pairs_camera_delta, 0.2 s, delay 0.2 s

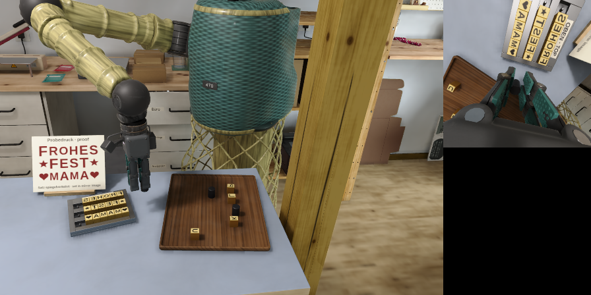R -220 87 930, -4 88 47, -40 -44 80, 19. Base. Camera 1460, 4 -88 -47

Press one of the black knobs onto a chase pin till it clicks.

position x=-116 y=+1 z=-15 rotation rx=+0.1 ry=-0.1 rz=+0.2 grip=-19 | base forward=+0 left=+0 turn_left=+0.0
